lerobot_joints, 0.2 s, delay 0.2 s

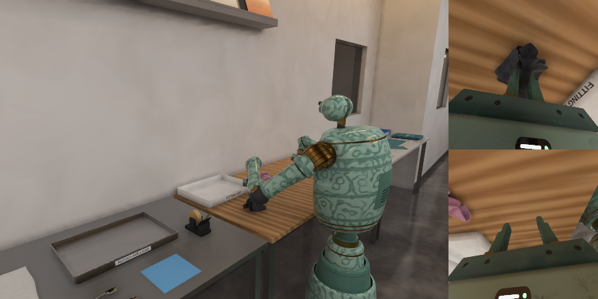R joints 45 52 -35 118 117 -121 -5, 429 -244 143, 4 26 -97, -99 -8 -7, 54. L joints 51 25 -48 97 101 -138 21, 482 154 66, 0 0 -100, 99 16 0, 16. Torso joints 323. Base. Camera -474 1359 706, 68 -70 -22, -71 -70 -1
{"right_j1.pos": 44.9, "right_j2.pos": 51.9, "right_j3.pos": -34.9, "right_j4.pos": 117.7, "right_j5.pos": 116.6, "right_j6.pos": -121.1, "right_j7.pos": -4.9, "right_grip.pos": 49, "left_j1.pos": 50.9, "left_j2.pos": 24.6, "left_j3.pos": -48.1, "left_j4.pos": 96.9, "left_j5.pos": 101.2, "left_j6.pos": -138.4, "left_j7.pos": 21.3, "left_grip.pos": 15, "t1.pos": 323.4, "forward.pos": 0.0, "left.pos": 0.0, "turn_left.pos": 0.0}

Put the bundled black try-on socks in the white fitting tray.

{"right_j1.pos": 45.0, "right_j2.pos": 51.9, "right_j3.pos": -35.0, "right_j4.pos": 117.7, "right_j5.pos": 116.7, "right_j6.pos": -121.2, "right_j7.pos": -4.8, "right_grip.pos": 49, "left_j1.pos": 55.2, "left_j2.pos": 26.5, "left_j3.pos": -47.6, "left_j4.pos": 102.2, "left_j5.pos": 103.9, "left_j6.pos": -141.8, "left_j7.pos": 23.7, "left_grip.pos": 8, "t1.pos": 322.9, "forward.pos": 0.0, "left.pos": 0.0, "turn_left.pos": 0.0}
